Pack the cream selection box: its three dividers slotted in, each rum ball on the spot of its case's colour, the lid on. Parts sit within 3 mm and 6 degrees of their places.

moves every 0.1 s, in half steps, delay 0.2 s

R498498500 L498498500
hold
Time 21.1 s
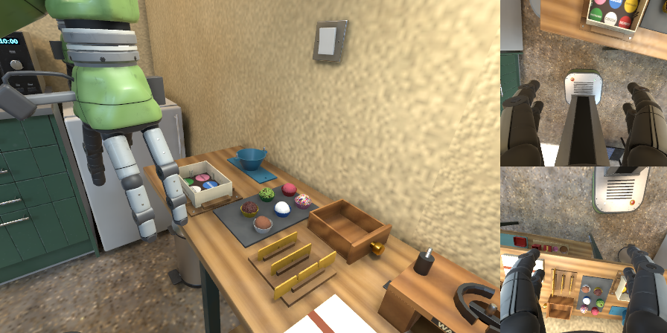C527 R463541315500600500429500571126t518426647i518574647m482574647r482426647e394503293 L416534385500600500571500429126t518574647i518426647m482426647r482574647e344490368

Re502514500
Re506520503 Le500498500
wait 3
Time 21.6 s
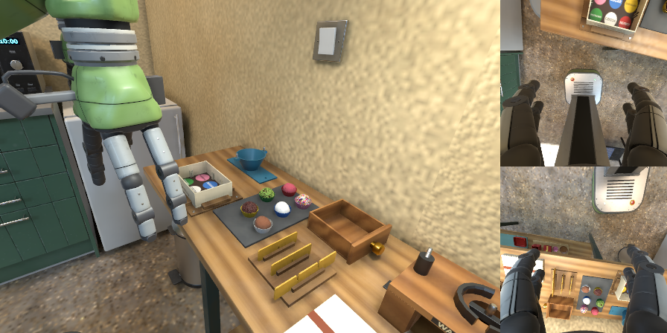C527 R463541315500600500429500571126t518426647i518574647m482574647r482426647e395506294 L416534385500600500571500429126t518574647i518426647m482426647r482574647e344490368

hold
B501500499
B507500496
B518501490
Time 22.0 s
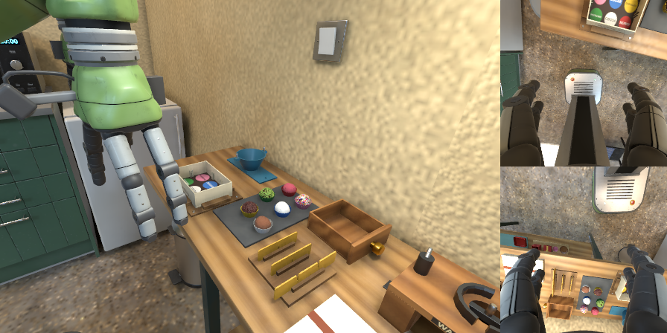C527 R463541315500600500429500571126t518426647i518574647m482574647r482426647e395506294 L416534385500600500571500429126t518574647i518426647m482426647r482574647e344490368

B530502483
B540502476
B547501472
B552501469
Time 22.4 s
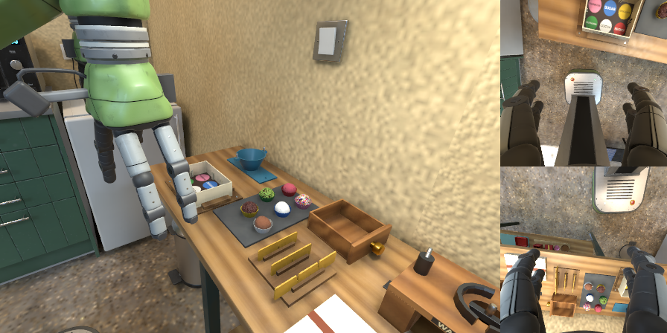C527 R472540318500600500433500575126t518426647i518574647m482574647r482426647e401506300 L429533390500600500567500425126t518574647i518426647m482426647r482574647e354490376

L502502500 B554502468
B552502469
B547502472
B540501477
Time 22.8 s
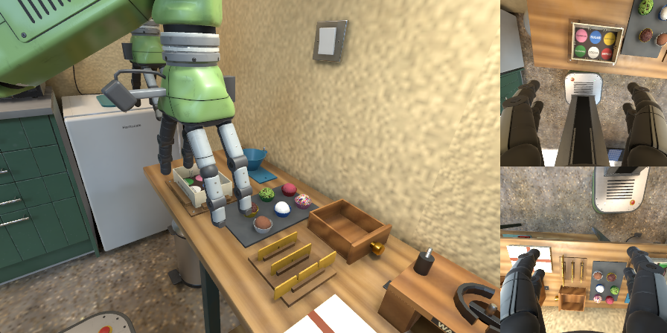C527 R487541323500600500440500580126t518426647i518574647m482574647r482426647e415506311 L449534399500600500560500420126t518574647i518426647m482426647r482574647e375490392

B530501482
R494498496 B519501489
hold
hold
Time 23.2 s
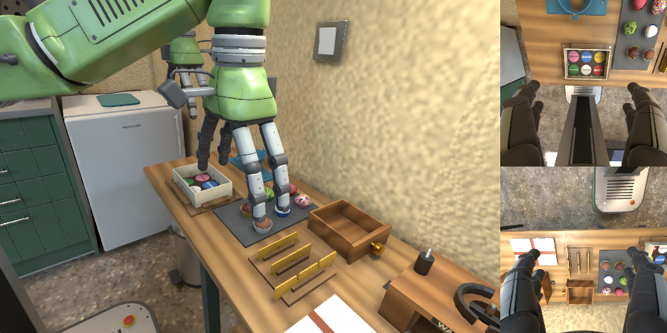C527 R496541325500600500444500583126t518426647i518574647m482574647r482426647e423506317 L463534403499600500556500417126t518574647i518426647m482426647r482574647e388490400

hold
hold
hold
hold
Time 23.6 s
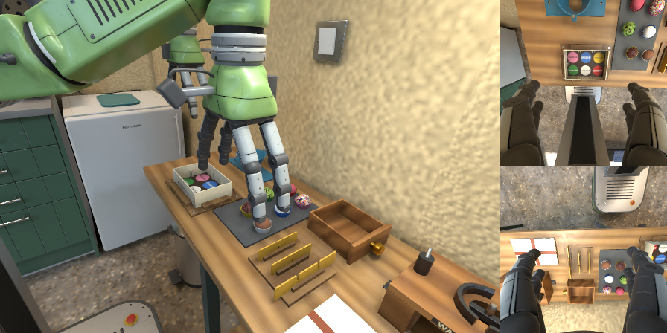C527 R495540324500600500444500583126t518426647i518574647m482574647r482426647e424506317 L462533402500600500556500417126t518574647i518426647m482426647r482574647e388490400

hold
hold
hold
hold
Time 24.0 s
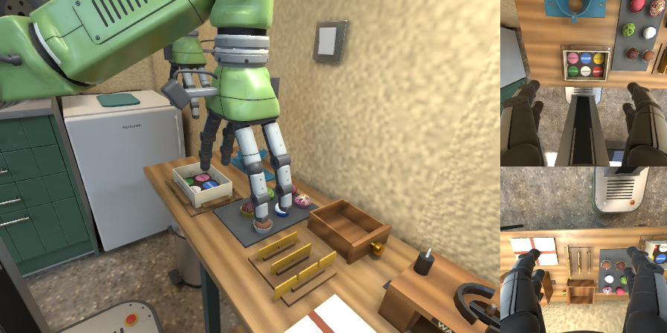C527 R496541325500600500444500583126t518426647i518574647m482574647r482426647e424506317 L463534403500600500556500417126t518574647i518426647m482426647r482574647e388490400

R506506499t500503500i500497500m500497500r500503500 L489504515
R518516502t500509500i500491500m500491500r500509500e516504502 L483512536e490514505
R524520504t500512500i500488500m500488500r500512500e518500502 L475520559e483520508
R524520502t500510500i500489500m500489500r500511500e516500502 L469524575
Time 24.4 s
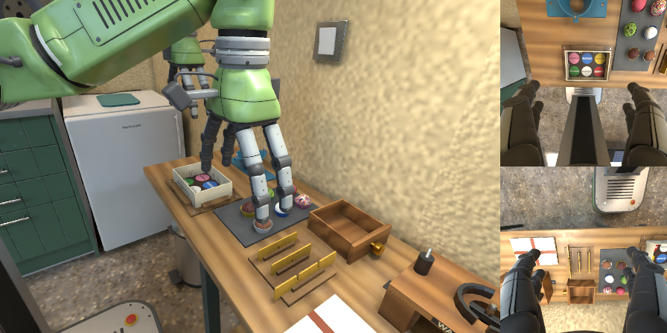C527 R497542325500600500444500583124t518430647i518570647m482570647r482430647e426506317 L461535406500600500556500417126t518574647i518426647m482426647r482574647e387491401

R522518502t500507500i500489500m500489500r500511500e518502502 L464528588
R520518502t500506500i500489500m500489500r500511500e518502502 L460530590
R522518502t500505500i500489500m500489500r500511500 L458530590
R522520500t500506500i500489500m500489500r500511500 L459530592
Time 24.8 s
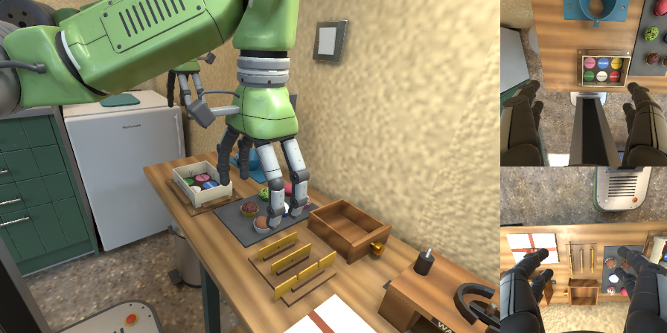C527 R503547325500600500444500583098t518442647i518555647m482555647r482445647e430506318 L455541423500600500556500417126t518574647i518426647m482426647r482574647e382494402

R522520500t500507500i500489500m500489500r500511500 L461530592
R522518502t500508500i500489500m500489500r500511500 L461530592
R524518502t500509500i500489500m500489500r500511500 L461532592
R524520502t500509500i500488500m500488500r500512500 L461530592
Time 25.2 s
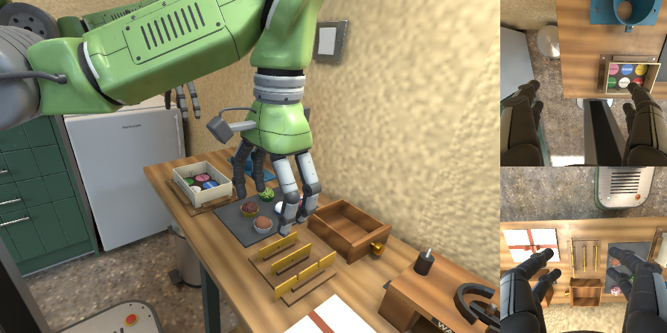C527 R508551325500600500444500583076t518450647i518542647m482542647r482458647e434508318 L446547443500600499556499417126t518574647i518426647m482426647r482574647e381496405

R522520500t500509500i500488500m500488500r500512500 L462528586
R520518500t500508500i500487500m500487500r500513500 L465524580
R522518502t500511500i500487500m500487500r500513500 L474520561
R522520502t500512499i500487499m500487499r500513499 L482514540
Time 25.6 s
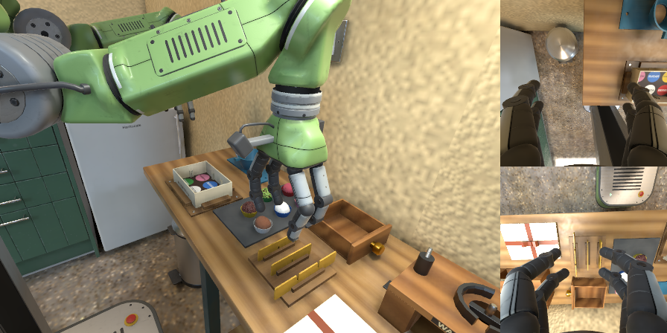C527 R513556326500600500444500583052t518461647i518529647m482529647r482471647e439510319 L439553461500600499556499417126t518574647i518426647m482426647r482574647e383498409

R522520500t500513499i500494499m500494499r500506499 L490506519
R522520500t500513500i500494500m500494500r500506500
R520522500t500512500i500497500m500497500r500503500
R518522500t500502499i500493498m500493498r500507498
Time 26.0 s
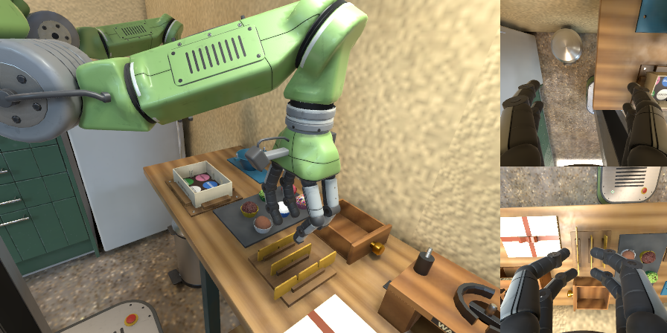C527 R519561326500600500444500583023t518478647i518517647m482517647r482483647e443511319 L436556467500600500556500417126t518574647i518426647m482426647r482574647e383498411

R518524500t500513494i500478490m500478490r500522490
R518524500t500502500i500499500m500499500r500501500
R514526501t500511497i500489496m500489496r500511496
R512526501t500516494i500483491m500479489r500521489
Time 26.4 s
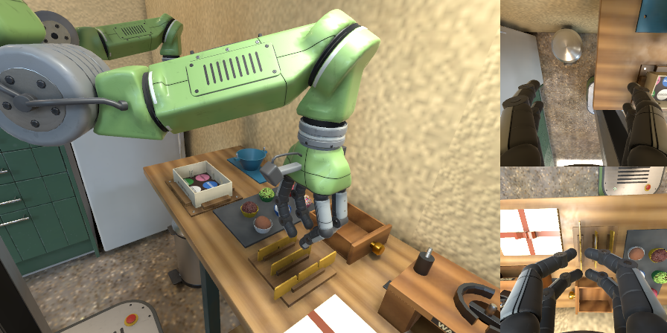C527 R523566326500600500444500583000t518488643i518504642m482506643r482494643e447512319 L436555467500600500556500417126t518574647i518426647m482426647r482574647e383498411

R512526501t500496502i500507503m500506502r500494502
R510528499t500494503i500512504m500509503r500491503
R506528499t500494503i500512504m500510503r500490503
R502526500
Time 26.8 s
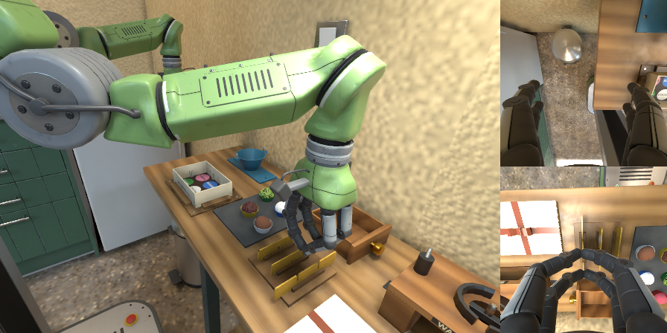C527 R526572327500600500444500583005t518487645i518508645m482509645r482491645e449513319 L437555467500600500556500417126t518574647i518426647m482426647r482574647e383498411

R500514500m500502501r500498501
hold
hold
hold
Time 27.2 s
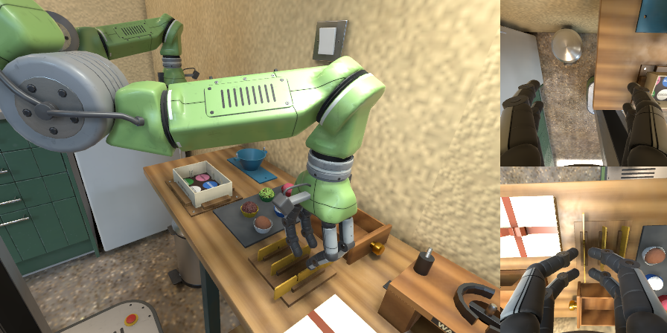C527 R526575327500600500444500583014t518485647i518515646m482515647r482485647e449514320 L437555467500600500556500417126t518574647i518426647m482426647r482574647e383498411

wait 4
R496498500
hold
hold
hold
R498514500e502488500 Le500490500
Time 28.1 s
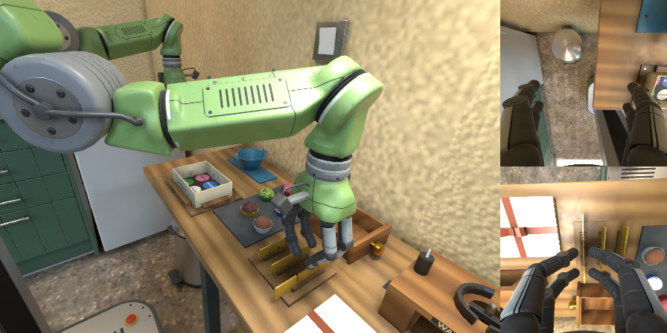C527 R526575327500600500444500583014t518485647i518515646m482515647r482485647e449514320 L436555467500600500556500417126t518574647i518426647m482426647r482574647e383498411

R498530500e502492500
R498538498e502500500
R496540498e500510500
R498530500 L498496500500500498500
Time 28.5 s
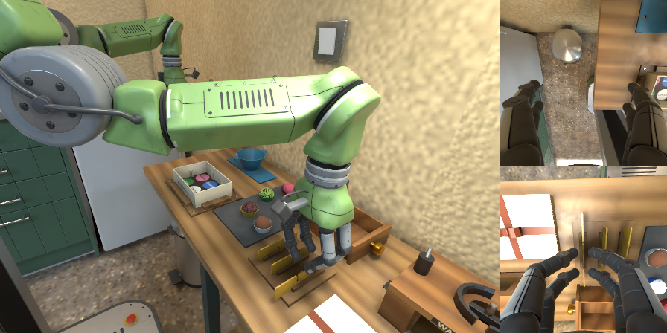C527 R526582327500600500444500583014t518485647i518515646m482515647r482485647e449513320 L437556467500600500556500417126t518574647i518426647m482426647r482574647e383497411

R498522500
hold
L498500498
hold
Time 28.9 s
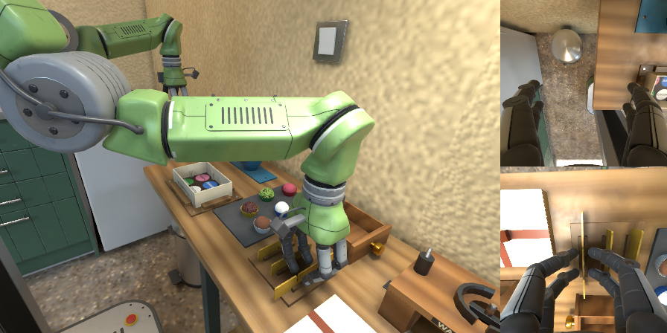C527 R526586327500600500444500583014t518485647i518515646m482515647r482485647e450514320 L436555467500600500556500417126t518574647i518426647m482426647r482574647e383497411

Rt500503500i500498500m500497500r500503500
Rt500505500i500496500m500495500r500505500
Rt500505500m500495500r500505500
Rt500505500i500496500m500495500r500505500
Rt500505500i500496500m500495500r500505500
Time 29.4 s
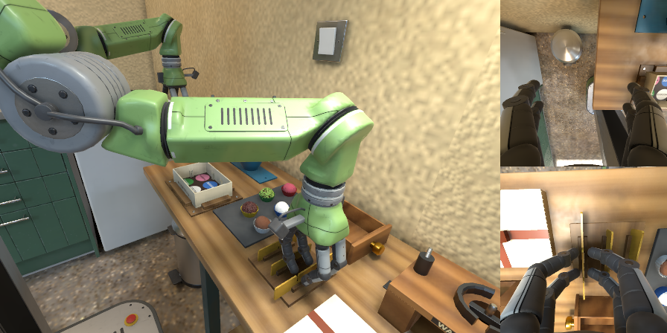C527 R526586327500600500444500583008t518488647i518513646m482512647r482488647e449514320 L436555467500600500556500417126t518574647i518426647m482426647r482574647e383497411

Rt500505500i500496500m500495500r500505500
Rt500504500i500496500m500498500r500505500
Rt500502499i500499500m500497499r500503499
Rt500505497i500493497m500491496r500508496
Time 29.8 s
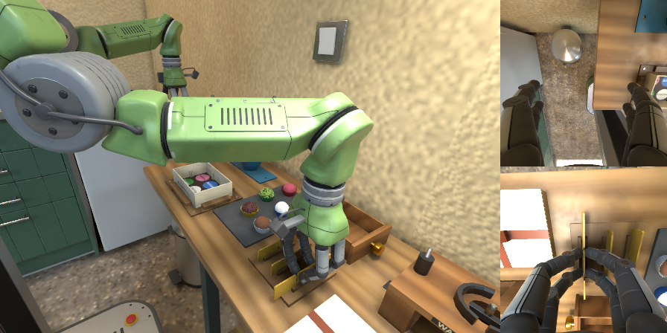C527 R526586327500600500444500583000t518493647i518509647m482508648r482492647e449514320 L436555467500600500556500417126t518574647i518426647m482426647r482574647e383497411

Rt500509495i500487494m500485493r500513493
Rt500511495i500485492m500483491r500515492
Rt500510495i500486493
Rm500484492
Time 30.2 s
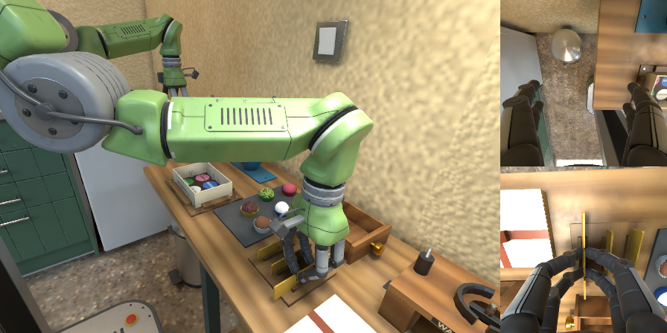C527 R526586327500600500444500583000t518494646i518508646m482507647r482494647e449514320 L437555467500600500556500417126t518574647i518426647m482426647r482574647e383497411

R498496500
R498478500
R498456500500502500500
R494428505500506500500
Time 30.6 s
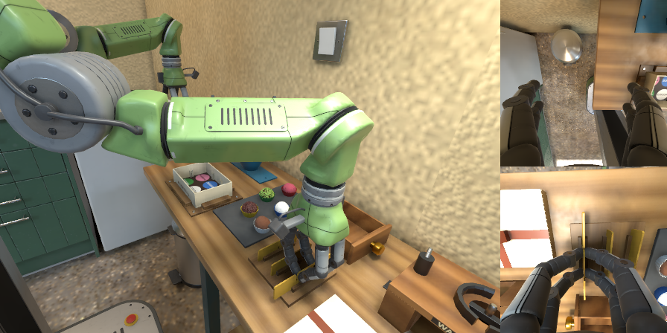C527 R526585327500600500444500583000t518494646i518508646m482507647r482494646e449513320 L437555467500600500556500417126t518574647i518426647m482426647r482574647e383497411

R485410515500514500500
R466418541500524500500
R446440565500532500500
R434466583500542502500
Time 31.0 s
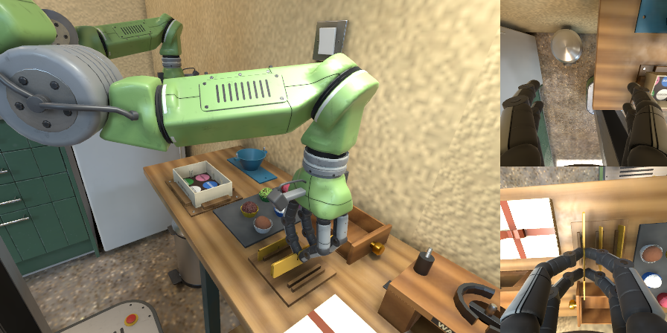C527 R524570329501600500450501587000t518494646i518508646m482507647r482494646e446511320 L437555467500600500556500417126t518574647i518426647m482426647r482574647e383497411

R430484589502552502500e460496506 Le500498502
R428494591502562502500e464496503
R428500591502568502500e468496501
R426502591502574502500
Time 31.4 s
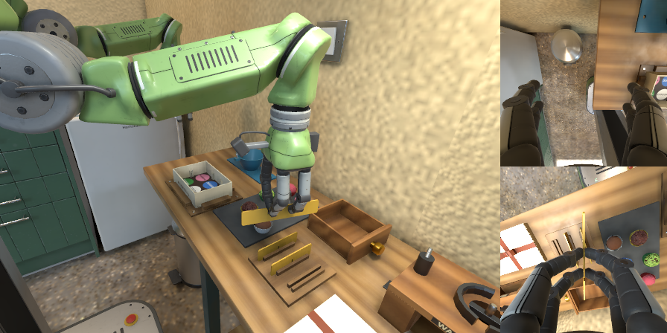C527 R511563346501600500481501598000t518494646i518508646m482507647r482494646e437509321 L436555467500600500556500417126t518574647i518426647m482426647r482574647e383497411

R426502591502578502500
R426500591502578502500
R426500591502574500500
R426500591502566500500
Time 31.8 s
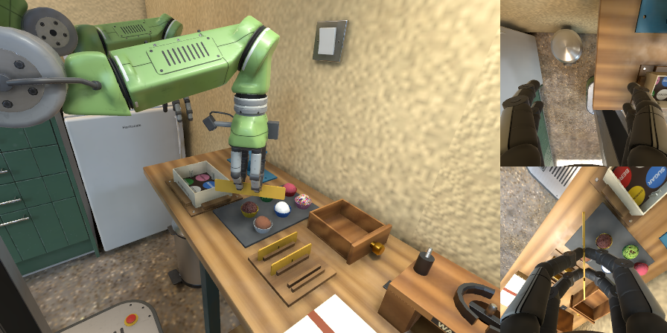C527 R494563368501600499540500592000t518494646i518508646m482507647r482494646e432507322 L436555467500600500556500417126t518574647i518426647m482426647r482574647e383497411

R426500591502556502500
R426504589502546502500
R428510589502538502500
R434522585502528502500
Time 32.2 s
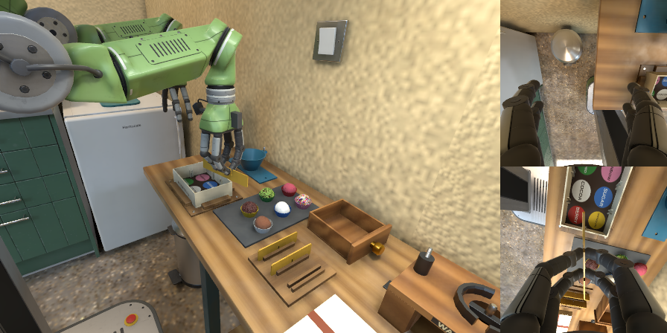C527 R481563385501600499571500570000t518494646i518508646m482507647r482494646e433504325 L436555467500600500556500417126t518574647i518426647m482426647r482574647e383497411

R441536574502518502500
R460542548
R480538522
R493524507 L500498498
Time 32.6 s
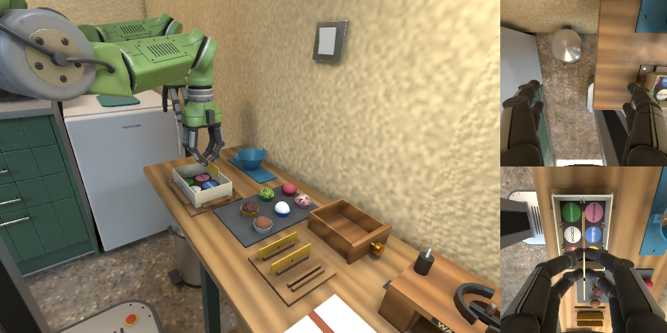C527 R468570402500600499582500557000t518494646i518508646m482507647r482494646e434504333 L436556467500600500556500417126t518574647i518426647m482426647r482574647e383497411

hold
hold
hold
hold
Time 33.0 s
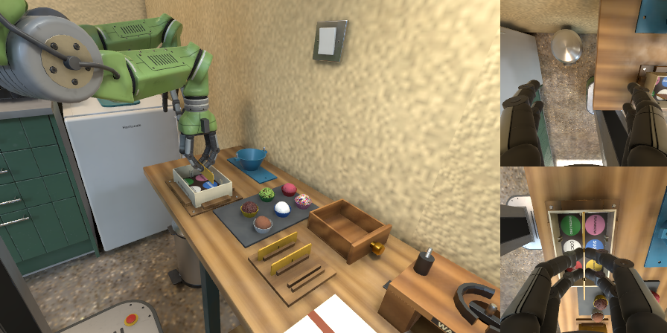C527 R467573403500600500582500557000t518494646i518508646m482507647r482494646e434505333 L437555467500600500556500417126t518574647i518426647m482426647r482574647e383497411

hold
hold
R498508498
R498516496500498500500
R498522496
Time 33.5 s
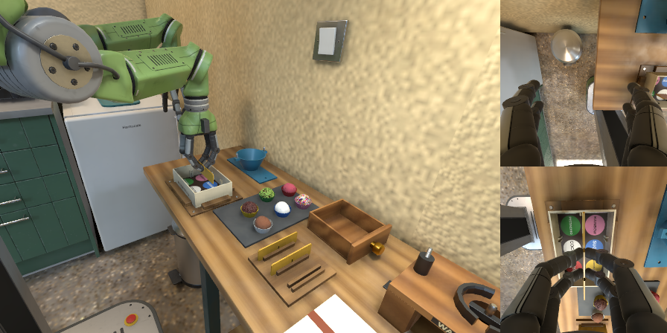C527 R467574403500600500582500557000t518494646i518508646m482507647r482494646e434505333 L436555467500600500556500417126t518574647i518426647m482426647r482574647e383497411

R498522498
R498526498
R498526498
R500528498
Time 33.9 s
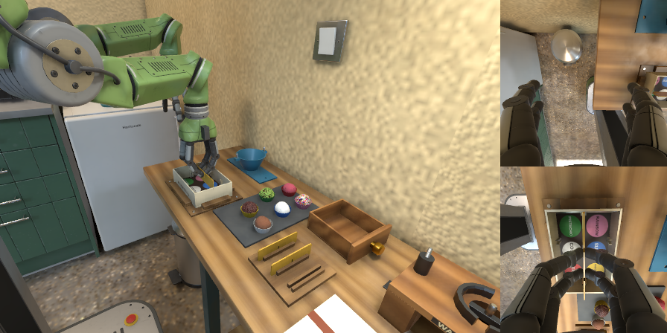C527 R466579403500600500582500557000t518494646i518508646m482507647r482494646e434506334 L436555467500600500556500417126t518574647i518426647m482426647r482574647e383497411

R500528500
R500524498
R500516498
hold
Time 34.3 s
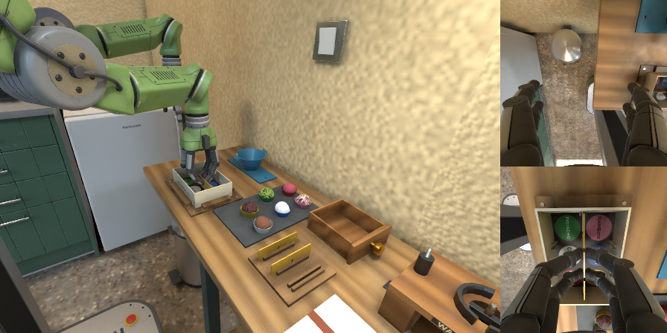C527 R467585403500600500582500557000t518494646i518508646m482507647r482494646e435508334 L436555467500600500556500417126t518574647i518426647m482426647r482574647e383497411

R498504496
hold
hold
Rt500505498i500493497m500492497r500508497
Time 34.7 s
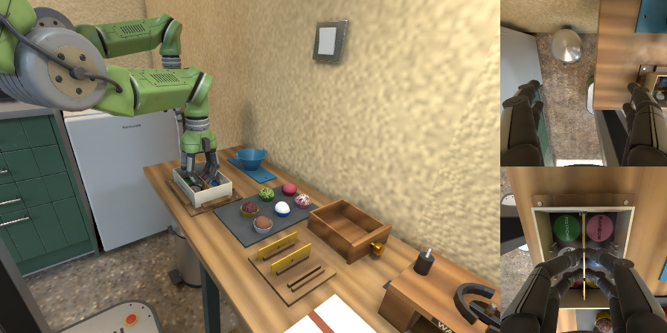C527 R467585403500600500582500557000t518494646i518508646m482507646r482494646e435508334 L436555467500600500556500417126t518574647i518426647m482426647r482574647e383497411

Rt500500501i500499500m500499500r500501500
Rt500499500i500501500m500501500r500499500
Rt500498500i500502500m500502500r500499500
Rt500498499m500502499r500498499
Rt500497500i500503500m500503500r500497500
Rt500494500i500506500m500506500r500493500
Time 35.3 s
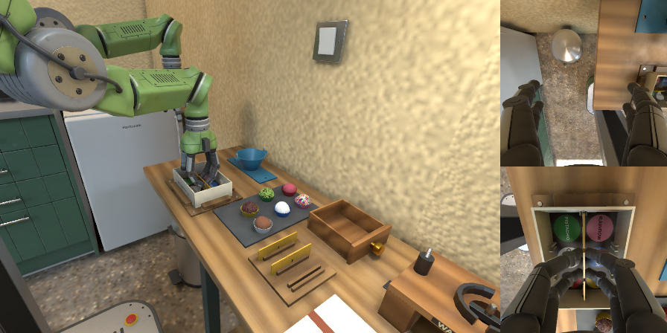C527 R467586403500600500582500557002t518492647i518510646m482509647r482492647e435508334 L437555467500600500556500417126t518574647i518426647m482426647r482574647e383497411

Rt500494500
Ri500503500
hold
R500488498
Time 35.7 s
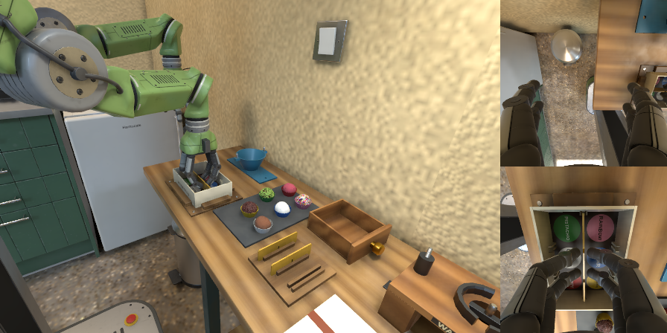C527 R467586403500600500582500557013t518486646i518515646m482514647r482486647e435508334 L436555467500600500556500417126t518574647i518426647m482426647r482574647e383497411

R500468498
R503444494500496500500
R509424487500486500500e497490486
R523424468500476500500e496494480
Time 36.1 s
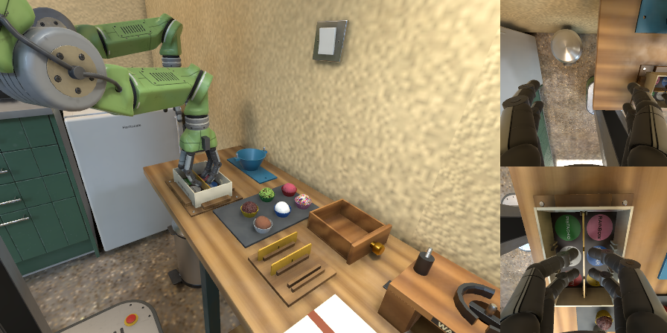C527 R467580402500600500581500558014t518485646i518515646m482515647r482485647e434507333 L437555467500600500556500417126t518574647i518426647m482426647r482574647e383497411

R541442446500464500500
R555464428498452500500
R561482422498442500500
R563492420498430500500
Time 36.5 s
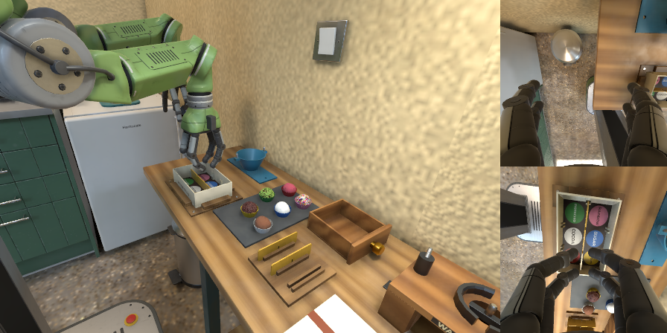C527 R473568395500600501568499573014t518485646i518515646m482515647r482485647e433506327 L436555467500600500556500417126t518574647i518426647m482426647r482574647e383497411

R563498420498422498500
R563500420498416498500
R561500422500416498500
R561500420500420500500
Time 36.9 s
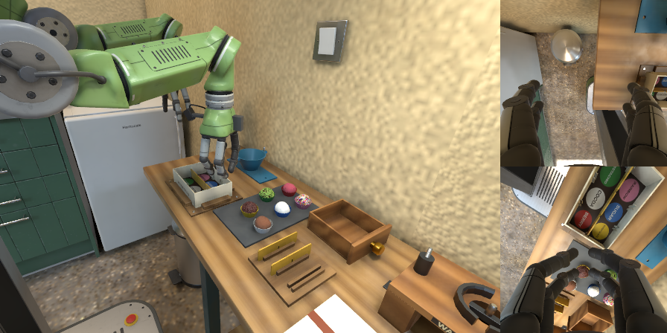C527 R486566378500600500523500597014t518485646i518515646m482515647r482485647e432508323 L437555467500600500556500417126t518574647i518426647m482426647r482574647e383497411

R563500420498428498500
R563500420498438498500
R563504420498448498500
R561514422498462498500
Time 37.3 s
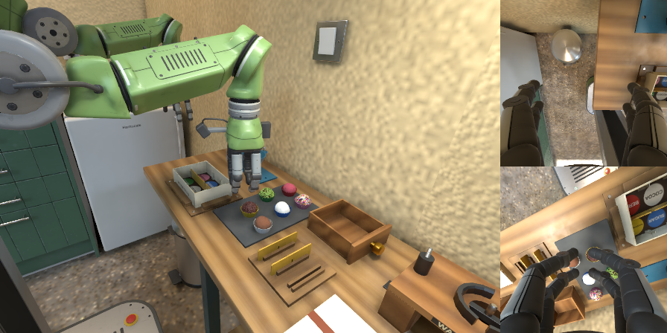C527 R499567362500600501469499595014t518485646i518515646m482515647r482485647e434509322 L436555467500600500556500417126t518574647i518426647m482426647r482574647e383497411

R557524428500474498500
R545534442500484498500
R527538463
R513530485
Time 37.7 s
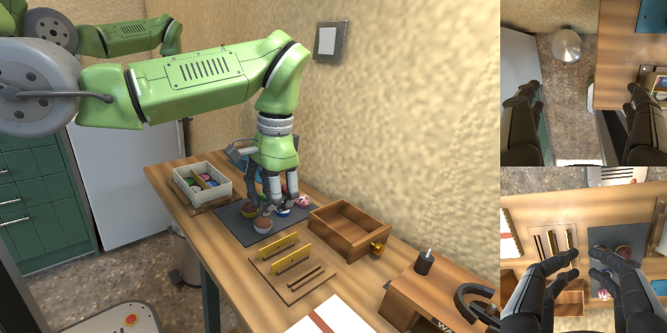C527 R512570347500600501446499584014t518485646i518515646m482515647r482485647e439511321 L437555467500600500556500417126t518574647i518426647m482426647r482574647e383497411

R504514496
hold
hold
R498500498
